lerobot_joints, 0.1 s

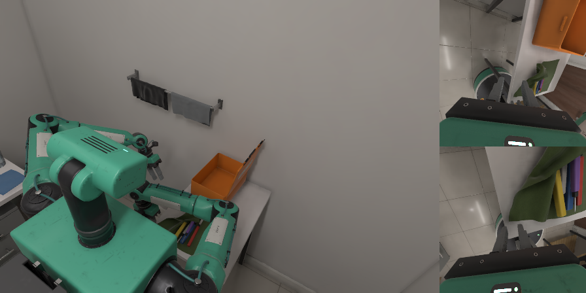R joints 69 -10 -97 90 71 -99 101, 382 162 36, 1 -22 -98, 1 -98 22, 23. L joints 97 61 -115 103 -63 53 -151, 559 269 128, 0 -50 -87, 1 -87 50, 39. Torso joints 654. Base. Camera -138 -368 1063, 72 33 -61, 49 -87 10
{"right_j1.pos": 68.8, "right_j2.pos": -10.1, "right_j3.pos": -97.4, "right_j4.pos": 89.6, "right_j5.pos": 70.9, "right_j6.pos": -99.0, "right_j7.pos": 101.1, "right_grip.pos": 21, "left_j1.pos": 97.4, "left_j2.pos": 60.5, "left_j3.pos": -115.2, "left_j4.pos": 103.2, "left_j5.pos": -63.4, "left_j6.pos": 53.4, "left_j7.pos": -150.7, "left_grip.pos": 36, "t1.pos": 653.7, "forward.pos": 0.0, "left.pos": 0.0, "turn_left.pos": 0.0}

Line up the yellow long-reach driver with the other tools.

{"right_j1.pos": 69.2, "right_j2.pos": -9.6, "right_j3.pos": -96.2, "right_j4.pos": 90.7, "right_j5.pos": 71.3, "right_j6.pos": -99.2, "right_j7.pos": 101.1, "right_grip.pos": 23, "left_j1.pos": 97.4, "left_j2.pos": 60.5, "left_j3.pos": -115.2, "left_j4.pos": 103.2, "left_j5.pos": -63.4, "left_j6.pos": 53.4, "left_j7.pos": -150.7, "left_grip.pos": 36, "t1.pos": 653.7, "forward.pos": 0.0, "left.pos": -0.1, "turn_left.pos": 0.0}
